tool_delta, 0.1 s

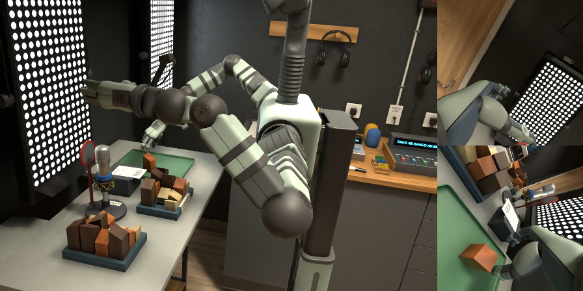R -246 597 1367, -34 93 13, -42 -3 -90, 50, tips 13 8 105, 20 71 105, 5 70 105, -9 34 55. L -224 196 776, -36 9 93, 93 4 36, 81, tips 13 10 103, 18 -89 104, 3 -89 105, -11 -90 102. Base. Camera 710, 3 38 92, 100 -7 0

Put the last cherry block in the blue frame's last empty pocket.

R498493511502500496501t500500500i500500500m500500500r500500500 L500500500500500500500
